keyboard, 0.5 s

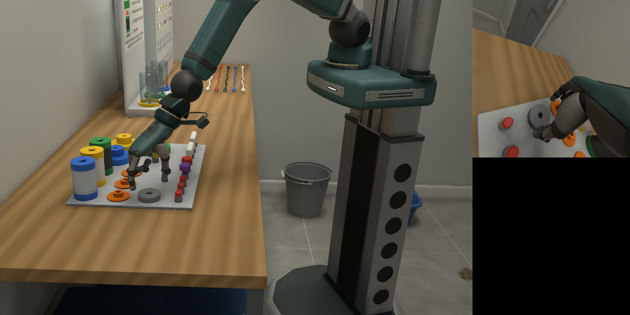R -189 465 1008, 1 100 0, -81 1 -58, 44, tips 15 7 124, 15 87 126, 6 44 74. Base. Camera 518, 1 37 93, 100 -3 0

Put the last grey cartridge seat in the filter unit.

> a1 f9
